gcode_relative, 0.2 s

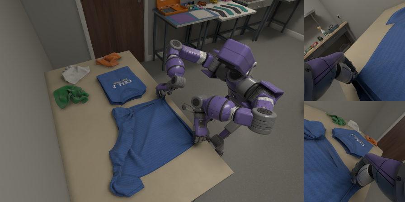R 532 -211 840, 1 -2 -100, 37 -93 3, 0, tips 13 42 123, 23 54 125, 4 57 126, -13 50 122. L 523 163 839, 1 3 -100, -39 -92 -3, 0, tips 19 -54 119, 20 -60 126, 4 -49 123, -13 -50 122. Base. Camera 1000 492 1697, -34 -60 -73, -88 48 2

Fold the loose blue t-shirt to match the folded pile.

T1 G91 G1 X-15.7 Y0.8 Z-1.2 A0.4 B0.1 C1.2 S0.0
T2 G91 G1 X-8.2 Y2.6 Z-0.5 A0.0 B-0.1 C-2.5 S0.0
